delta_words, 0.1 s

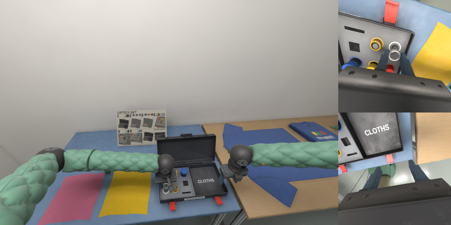R 303 654 344, 0 100 0, 99 0 11, 70. L -20 751 370, 0 100 0, -99 0 -10, 29. Base. Camera 836, 0 55 83, 100 0 0

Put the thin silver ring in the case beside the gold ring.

R tipaway 0 L down 3 tipaway 0 close 11 B500500500
